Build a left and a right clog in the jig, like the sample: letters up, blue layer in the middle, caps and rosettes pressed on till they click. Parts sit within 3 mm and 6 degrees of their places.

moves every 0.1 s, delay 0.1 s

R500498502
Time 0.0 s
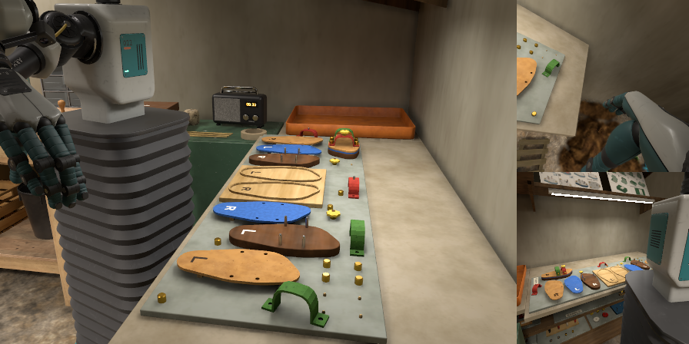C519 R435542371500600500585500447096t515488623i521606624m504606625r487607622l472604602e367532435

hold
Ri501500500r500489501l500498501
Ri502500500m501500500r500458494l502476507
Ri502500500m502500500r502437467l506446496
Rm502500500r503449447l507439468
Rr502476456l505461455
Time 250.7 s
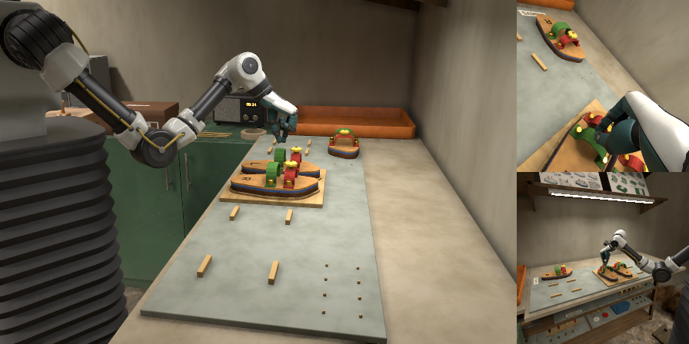C519 R517574542499600500600501508000t515540624i517551626m506543569r490541561l479540555e434569507

R498507514500520499500
R498512511500516499500
R498514507500511500500
R498510503500506500500
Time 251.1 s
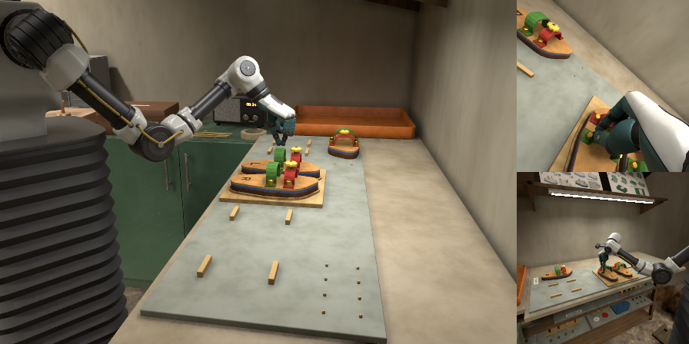C519 R517578547500600500599500484000t515540624i517551626m506543569r490541561l479540555e431568516

Rt500504499i500497499
hold
hold
R500505499
R502512498
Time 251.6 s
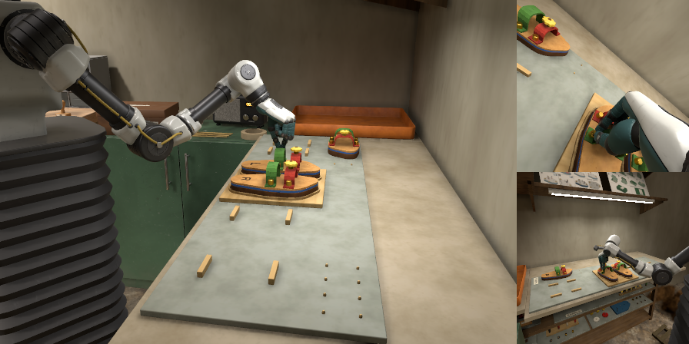C519 R517580547500600500598500480000t515540624i517551626m506543569r490541561l479540555e430568517

R502517497
R500515499
R498515500t501503499
R498520500t501505498i501495498m500500499r500501499l500500499
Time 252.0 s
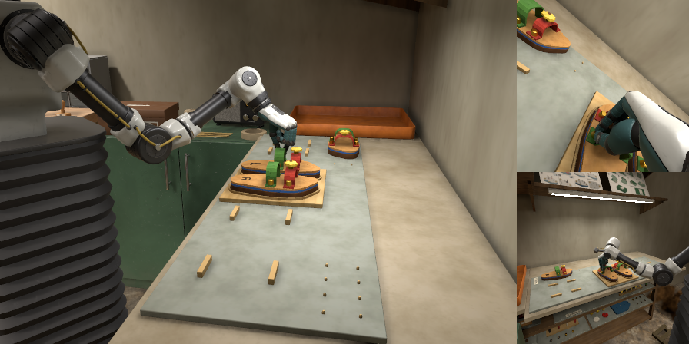C519 R518585547501600500598500480000t514540624i517551625m506543569r490541561l479540555e429569515

R498520499t501506498
Rm500501498r500501498
R499520500t501506499
hold
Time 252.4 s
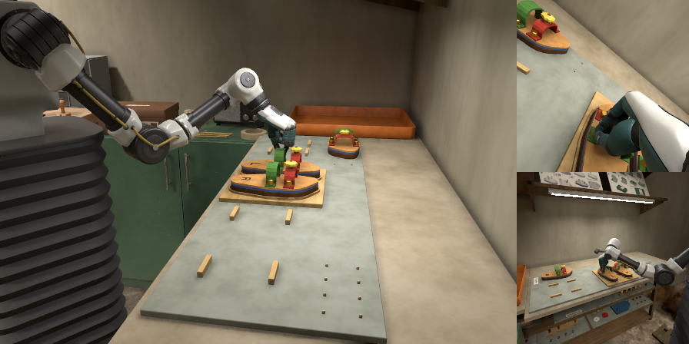C519 R517585547502600501598498480000t514540623i517551625m506544567r490542560l478540554e429569515

Ri500494498
R499515500
R499508500
R499500499
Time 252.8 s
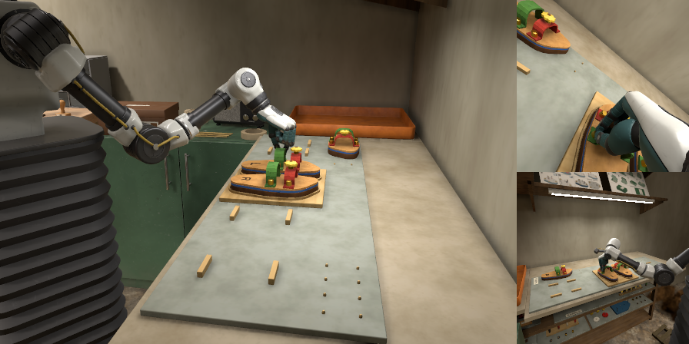C519 R517585547501600501598499480000t514540624i517551625m506544566r490542559l478540554e429569515

R498493499
R498484500t501507499
R498475500i501494498
R507477499l500501499
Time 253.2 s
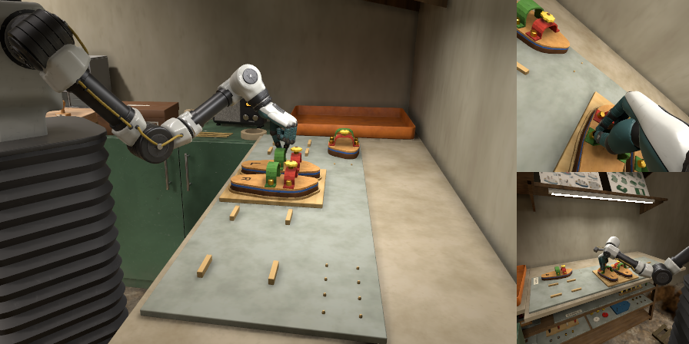C519 R518582546499600500598501480000t514540624i517551625m506544566r490542559l478540554e430568516

R523489496
R531504494t501506498
R525516495
R512521498
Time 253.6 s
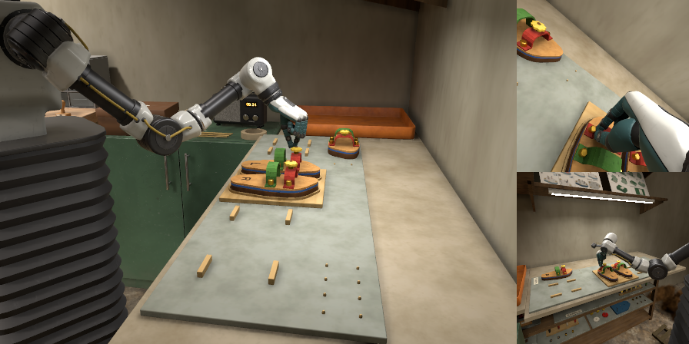C519 R526580545499600500598501481000t514541625i517552626m506544566r490542559l478541553e436564516

R502519500
R498516500t501504498i501494498l501499501
R497518500t501506498i501493498m500500501r500500501
R498520500
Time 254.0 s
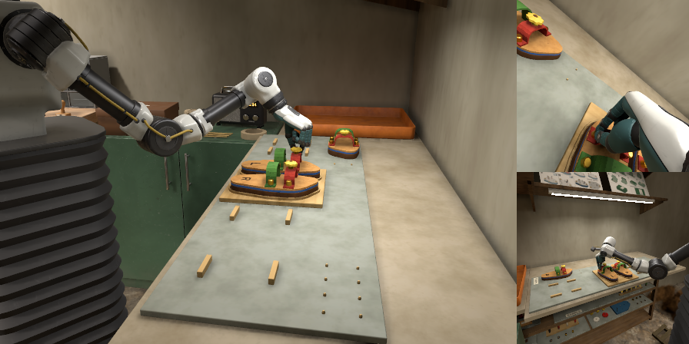C519 R528585545501600501598499480000t514541624i517551626m506544566r490542559l479541554e437564514

R498520500m500499500r499500500
Rm500500499
Rl500501499
hold
R498519499
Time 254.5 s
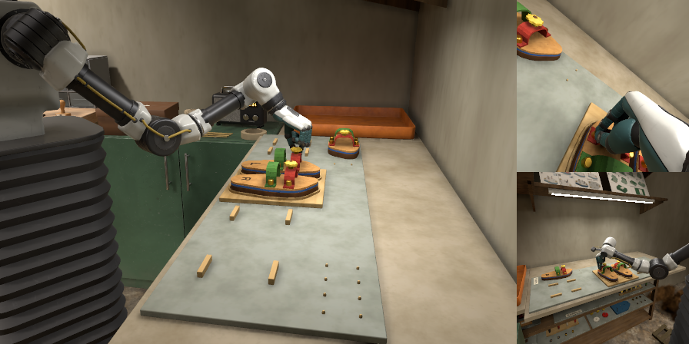C519 R528585545502600501598498480000t514541624i517551626m506544566r490542559l478541554e437564514

R498512499
R498504499
R498496500
R498489500
R497481499
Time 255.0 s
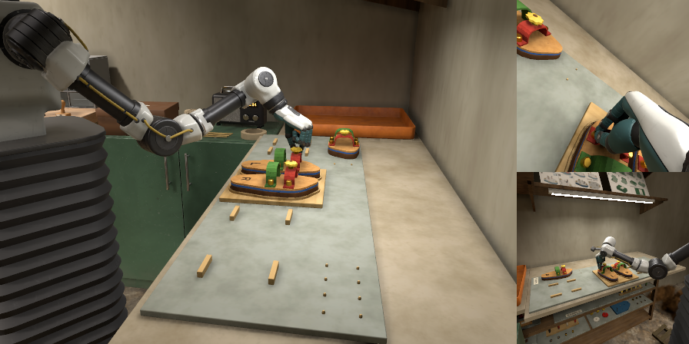C519 R529585544500600501598500481000t514540624i517551625m506544566r490542559l478541553e437564514

R496475497
R495473489
R495476480
R495487476
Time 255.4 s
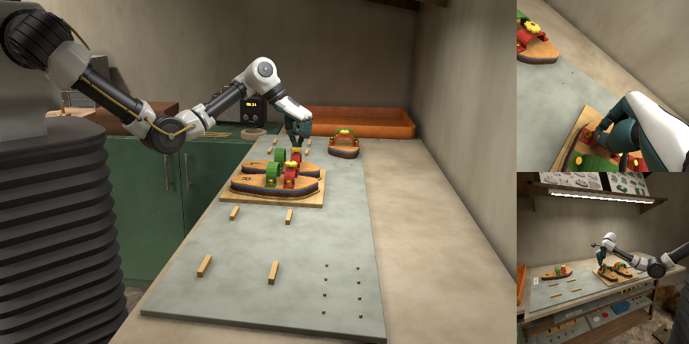C519 R528577543500600500598500481000t514540624i517551625m506544566r490542559l478541553e439562514

R496498478
R497508487
R498512495t501505499i501495499m500500501l500499501
R498515500r500500501
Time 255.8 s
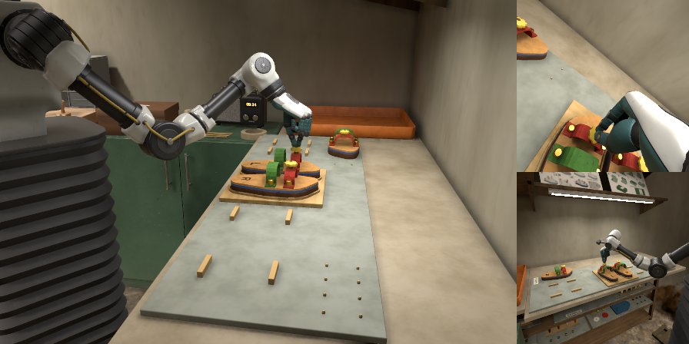C519 R527575535500600501598500481000t514540624i517551625m506544566r490542559l478541553e439565508

R498519500t501507498i501494498
R499520500t502505499i501496499
Rt502505499m500499502r500499501l501500501
Rt502506498i501494498m500499501
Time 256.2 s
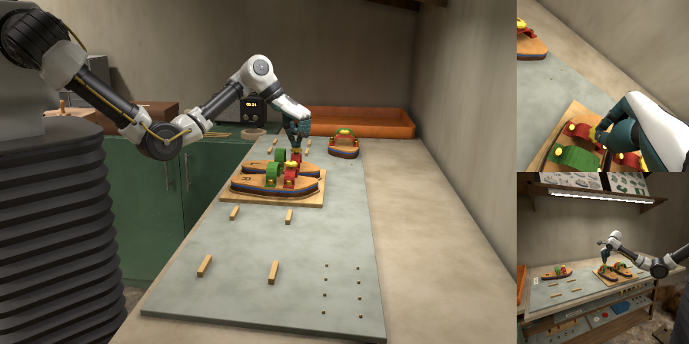C519 R526576535502600501598499480000t514541624i517551626m506544567r490542560l478540554e439565507

Rl501500500
Ri500493498m500500499r500501499
R499515500m500501498l500501499
R499508500r500501498
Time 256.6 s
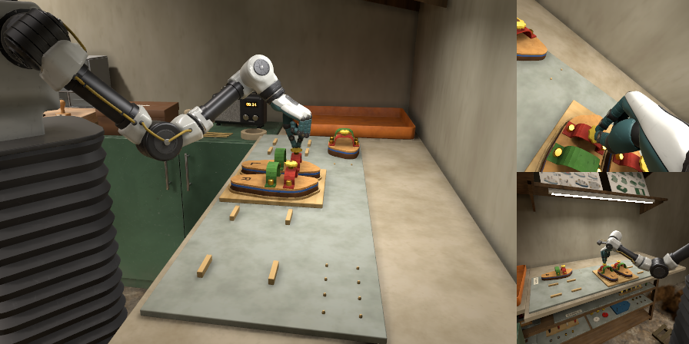C519 R527576535502600501598499480000t514541624i517551625m506544568r490541560l479540555e439565507

R499500500
R499492500t502506499i501495499
R498489496t501505499i501496499m500499501r500499501l501499501
R495490488t501507498i501495498m500499502r500499502
